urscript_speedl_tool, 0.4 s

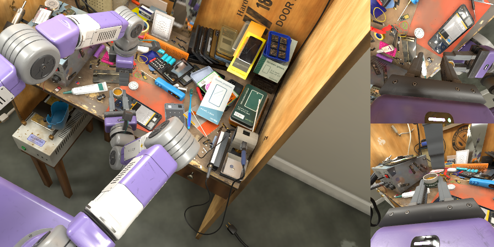R -59 948 654, -18 0 98, 98 0 18, 29. L -44 906 703, -1 100 0, 3 0 -100, 45. Camera 1039, 14 85 51, 99 -17 0

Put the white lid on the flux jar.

speedl(in_tool([0.000, 0.000, 0.000, 0.00, 0.00, 0.00]), a=5) # right
rq_move(195) # right
speedl(in_tool([0.022, -0.101, 0.128, 0.02, 0.84, -0.08]), a=5) # left
rq_move(133) # left
